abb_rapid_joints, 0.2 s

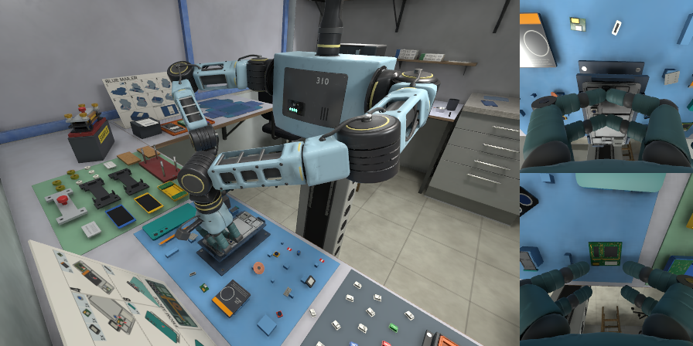R joints 88 58 -117 125 -100 71 -26, 327 -204 16, -14 0 -99, 6 -100 -1, 37, tips 19 -27 111, 19 26 111, -19 26 111, -19 -26 111. L joints 85 9 -103 70 -83 79 -28, 479 2 48, -14 0 -99, 2 -100 0, 0, tips 19 7 109, 19 -8 109, -19 -6 108, -19 6 108. Torso joints 710. Base. Camera 725 354 506, -64 -57 -52, -67 74 0
T_ROB_R: MoveAbsJ [88.3,58.4,-116.6,125.0,-100.1,70.8,-25.6], vmax, fine, tool0;
T_ROB_R: g_MoveTo 36.8;
T_ROB_R: Set_thumb [18.6,-26.5,110.9];
T_ROB_R: Set_index [18.6,26.4,110.8];
T_ROB_R: Set_middle [-18.6,26.5,110.8];
T_ROB_R: Set_ring [-18.6,-26.4,110.8];
T_ROB_L: MoveAbsJ [84.7,8.6,-102.6,70.1,-83.5,79.4,-28.5], vmax, fine, tool0;
T_ROB_L: g_MoveTo 0.0;
T_ROB_L: Set_thumb [18.6,6.7,109.4];
T_ROB_L: Set_index [18.6,-7.6,109.4];
T_ROB_L: Set_middle [-18.6,-5.5,108.2];
T_ROB_L: Set_ring [-18.6,5.5,108.2];
Set_torso [710.1];
Set_base [0.0,0.0,0.0];

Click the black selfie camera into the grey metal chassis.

T_ROB_R: g_MoveTo 36.4;
T_ROB_R: Set_thumb [18.6,-26.7,110.9];
T_ROB_R: Set_index [18.6,26.4,110.7];
T_ROB_R: Set_middle [-18.6,26.4,110.7];
T_ROB_R: Set_ring [-18.6,-26.4,110.7];
T_ROB_L: MoveAbsJ [84.5,8.7,-102.8,70.3,-84.0,78.7,-28.3], vmax, fine, tool0;
T_ROB_L: Set_thumb [18.6,1.4,105.6];
T_ROB_L: Set_index [18.6,0.9,102.9];
T_ROB_L: Set_middle [-18.6,0.7,103.8];
T_ROB_L: Set_ring [-18.6,-0.7,103.8];
Set_base [-0.1,0.2,0.0];
